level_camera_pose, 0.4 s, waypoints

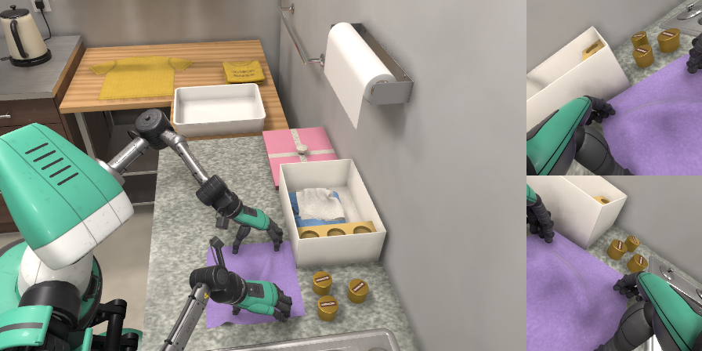R 0 876 561, 2 99 13, 99 -3 14, 96, tips 16 -15 122, 21 98 125, 4 98 125, -13 98 122, -27 94 107. L -11 876 746, 4 99 -12, -99 3 -13, 96, tips 15 14 122, 21 -97 125, 4 -101 124, -13 -98 122, -28 -97 106. Base. Camera 890, 0 64 77, 100 0 0
R500719390502599513599497514096t500500500i500500500m500500500r500500500l500500500 L497719436504599488401503487096t500500500i500500500m500500500r500500500l500500500 B500500500

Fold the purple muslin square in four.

R498719390502599513599497514088t499510503l499504499 L496719436504599489401502487087t500489502m499502501l499499500
